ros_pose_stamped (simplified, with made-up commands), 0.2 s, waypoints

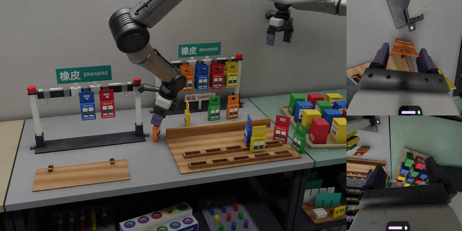R 431 -329 1155, 0 1 -100, 7 -100 -1, 94. L 354 307 947, 23 25 -94, 75 -66 0, 66. Base. Camera -835 868 1583, 80 -42 -43, -46 -89 0
right_pose: {position: {x: 0.4306, y: -0.3290, z: 1.1554}, orientation: {x: -0.999, y: -0.037, z: -0.002, w: 0.004}}
right_gripper: {position: 0.0940}
left_pose: {position: {x: 0.3544, y: 0.3072, z: 0.9469}, orientation: {x: -0.898, y: -0.403, z: -0.159, w: 0.071}}
left_gripper: {position: 0.0659}
base: {forward: 0.0000, left: 0.0000, turn_left: 0.000}

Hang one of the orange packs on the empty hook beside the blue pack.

right_pose: {position: {x: 0.4305, y: -0.3288, z: 1.1553}, orientation: {x: -0.999, y: -0.037, z: -0.002, w: 0.003}}
left_pose: {position: {x: 0.3540, y: 0.3075, z: 0.9471}, orientation: {x: -0.899, y: -0.403, z: -0.159, w: 0.071}}
left_gripper: {position: 0.0489}
base: {forward: 0.0000, left: 0.0001, turn_left: 0.000}
